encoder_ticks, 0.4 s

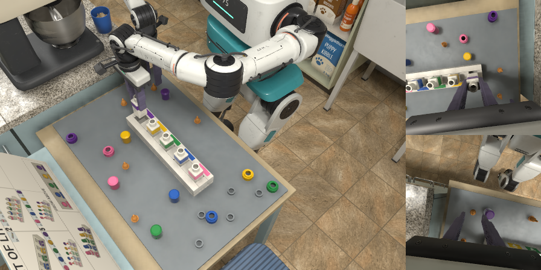R joints 96 38 -103 124 -92 80 -105, 350 -127 77, 0 0 -100, -18 98 0, 50. L joints 100 9 -100 82 101 -84 -102, 467 -7 131, 0 0 -100, 11 -99 0, 33. Torso joints 326. Base. Camera 729 717 1019, -33 -47 -82, -82 57 1
3135,2484,875,3456,1004,2954,852,50,3186,2149,913,2981,3199,1098,887,33,326,0,0,2048

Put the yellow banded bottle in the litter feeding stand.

3130,2484,871,3453,998,2951,852,50,3175,2150,908,2987,3186,1109,887,26,326,0,0,2048
